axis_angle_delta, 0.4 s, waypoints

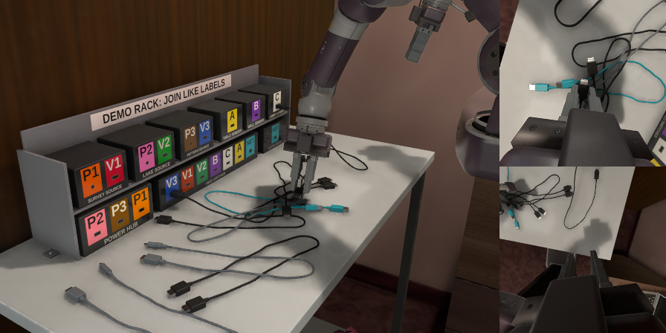R 333 -300 293, 27 11 -96, 34 -94 -1, 29. L 448 89 49, -2 33 -94, 98 20 5, 19. Base. Camera 38 977 490, 48 -79 -38, -85 -52 1

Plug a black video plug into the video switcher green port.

right position: 0.0 0.0 0.0
left position: 5.0 -3.9 2.9; rotation: 0.05 0.03 -1.00 28.6; gripper: 0.0
base: 0.0 0.0 0.0
